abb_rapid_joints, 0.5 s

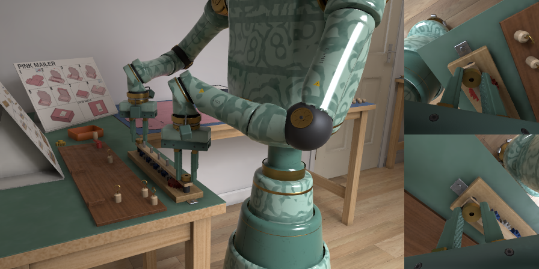R joints 15 54 -36 115 81 -106 -163, 338 -311 61, 0 0 -100, -84 54 0, 26. L joints 34 15 -64 103 79 -128 163, 336 36 60, 0 0 -100, 77 -64 0, 25. Torso joints 393. Base. Camera 694 790 403, -45 -85 -28, -88 47 1
T_ROB_R: MoveAbsJ [14.7,53.6,-35.9,115.0,81.4,-105.6,-162.9], vmax, fine, tool0;
T_ROB_R: g_MoveTo 25.8;
T_ROB_L: MoveAbsJ [33.9,14.6,-63.7,103.2,78.9,-127.9,163.1], vmax, fine, tool0;
T_ROB_L: g_MoveTo 25.4;
Set_torso [393.2];
Set_base [0.0,0.0,0.0];

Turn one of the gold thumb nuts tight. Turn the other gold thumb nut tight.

T_ROB_R: MoveAbsJ [13.7,52.0,-33.9,114.7,81.9,-108.2,-117.6], vmax, fine, tool0;
T_ROB_R: g_MoveTo 0.0;
T_ROB_L: MoveAbsJ [37.7,16.3,-68.3,103.4,79.9,-123.6,119.4], vmax, fine, tool0;
T_ROB_L: g_MoveTo 0.3;
